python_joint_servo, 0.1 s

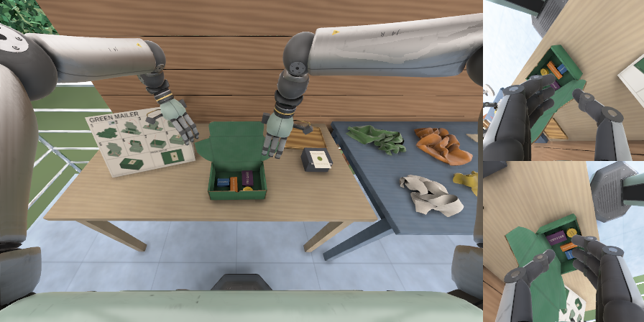R joints 121 25 -116 97 -70 28 -2, 548 -112 1051, -1 8 -100, -96 28 4, 27, tips 0 -23 145, 23 22 147, 0 21 147, -23 22 147. L joints 117 20 -141 61 -63 67 -5, 621 208 1044, -26 -35 -90, 67 61 -43, 28, tips 0 24 145, 23 -22 147, 0 -22 147, -23 -22 147. Torso joints 737. Base. Head 0 49. Camera 134 0 1461, 66 0 -75, 0 -100 0
right.servo_j([2.104, 0.433, -2.017, 1.688, -1.228, 0.489, -0.040])
right.gripper.move(0.027)
right.move_thumb(0.000, -0.023, 0.145)
right.move_index(0.023, 0.022, 0.147)
right.move_middle(0.000, 0.021, 0.147)
right.move_ring(-0.023, 0.022, 0.147)
left.servo_j([2.037, 0.340, -2.454, 1.058, -1.097, 1.168, -0.093])
left.gripper.move(0.028)
left.move_thumb(0.000, 0.024, 0.145)
left.move_index(0.023, -0.022, 0.147)
left.move_middle(0.000, -0.022, 0.147)
left.move_ring(-0.023, -0.022, 0.147)
torso.move(0.737)
base.move(0.000, 0.000, 0.000)
head.move(-0.001, 0.851)

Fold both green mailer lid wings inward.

right.servo_j([2.096, 0.389, -2.075, 1.548, -1.221, 0.538, -0.220])
right.gripper.move(0.028)
right.move_thumb(0.000, -0.024, 0.145)
right.move_middle(0.000, 0.022, 0.147)
left.servo_j([2.041, 0.281, -2.451, 1.037, -1.142, 1.099, -0.319])
left.gripper.move(0.029)
head.move(-0.002, 0.852)
